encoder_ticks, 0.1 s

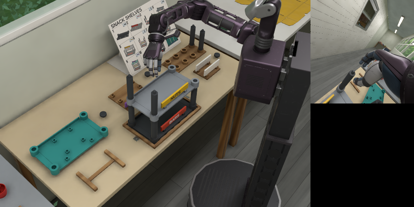R joints 101 13 -81 87 -54 52 162, 419 175 382, -19 29 -94, 1 96 29, 40, tips 12 13 104, 20 65 105, 5 66 105, -9 34 55, -18 33 50. Torso joints 686. Base. Camera 29 1295 1405, 23 -66 -71, -94 -34 1
3200,2201,1122,3036,1436,2643,3889,40,12,13,104,20,65,105,5,66,105,-9,34,55,-18,33,50,686,0,0,2048

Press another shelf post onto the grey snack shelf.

3081,2265,1226,3044,1412,2648,3873,40,12,13,104,20,66,105,5,66,105,-9,34,55,-18,33,49,686,0,0,2048
